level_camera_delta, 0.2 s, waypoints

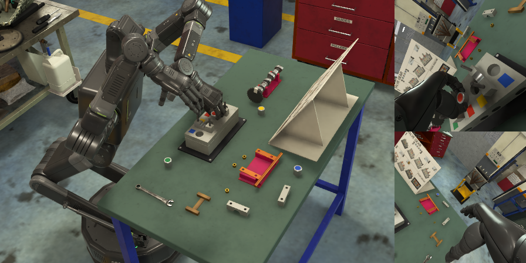R -112 880 1107, 0 100 0, 97 0 -24, 96, tips 15 -12 123, 21 106 124, 4 106 125, -13 107 122, -28 104 102. L -21 1178 1410, 18 96 22, -81 1 59, 21, tips 15 -28 124, 23 -64 125, 6 -64 126, -10 -42 56, -22 -42 51. Camera 2119, -5 67 74, 100 7 0

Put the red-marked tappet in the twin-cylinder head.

R500500500500500500500 L500501500500500500486t501487497i499506498m500507497r500499500l501500500
